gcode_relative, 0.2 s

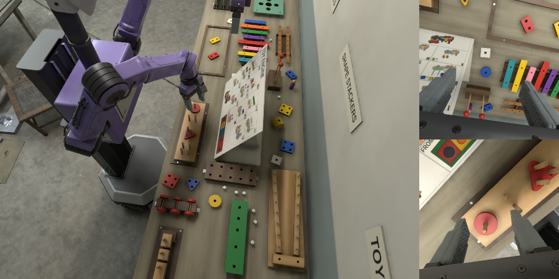R 403 47 98, 15 -10 -98, -55 -84 0, 63. L 530 321 303, 0 0 -100, 0 100 0, 94. Base. Camera 551 -605 950, -6 49 -87, 99 14 1

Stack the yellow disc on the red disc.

T1 G91 G1 X15.7 Y-44.0 Z17.1 A0.8 B1.4 C-4.8 S62.5
